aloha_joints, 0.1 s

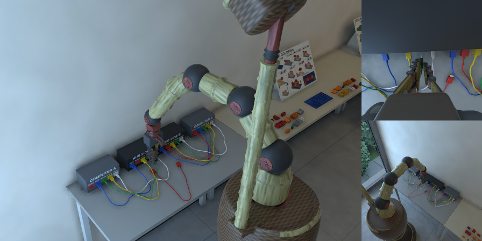R joints -12 45 34 68 0 33 7, 668 136 51, 0 0 -100, 9 -100 0, 9. Torso joints 344. Base. Camera -592 879 1423, 65 -46 -61, -57 -82 3
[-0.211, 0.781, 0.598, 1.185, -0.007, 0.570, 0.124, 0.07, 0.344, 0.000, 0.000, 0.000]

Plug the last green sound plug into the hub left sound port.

[-0.210, 0.791, 0.597, 1.177, -0.003, 0.562, 0.111, 0.00, 0.344, 0.000, 0.000, -0.001]
